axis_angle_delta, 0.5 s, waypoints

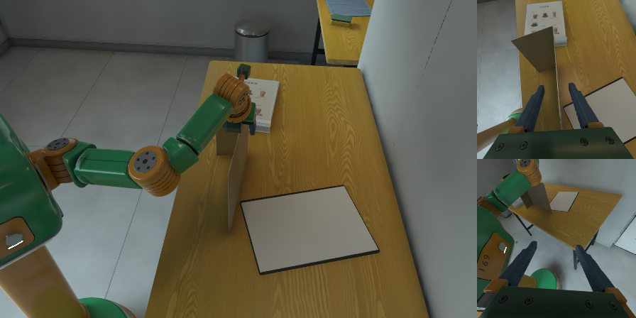R 334 -39 266, -6 83 -56, 96 -11 -26, 80. L 167 562 208, -35 41 -84, 77 64 0, 50. Camera 707 87 813, -54 47 -70, 65 76 1

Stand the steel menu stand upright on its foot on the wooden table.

right position: 0.0 0.0 0.0; rotation: 0.58 -0.82 0.01 0.1
left position: -1.9 2.2 -4.1; rotation: -0.74 0.67 0.03 0.1; gripper: 2.4
